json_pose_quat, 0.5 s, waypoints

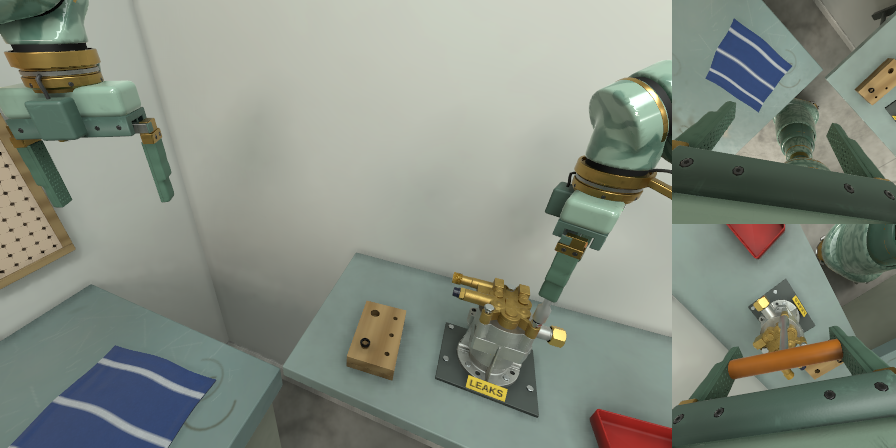R 442 -354 1128, -1 0 -100, -62 79 0, 104. L 516 221 1239, 0 0 -100, 0 -100 0, 110. Base. Camera 149 -10 1411, 84 -9 -54, -11 -99 0
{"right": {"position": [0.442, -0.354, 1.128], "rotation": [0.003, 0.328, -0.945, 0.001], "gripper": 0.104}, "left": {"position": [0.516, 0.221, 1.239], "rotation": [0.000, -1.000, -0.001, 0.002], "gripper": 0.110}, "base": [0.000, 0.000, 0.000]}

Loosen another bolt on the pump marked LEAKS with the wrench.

{"right": {"position": [0.442, -0.354, 1.122], "rotation": [0.002, 0.322, -0.947, 0.000], "gripper": 0.093}}
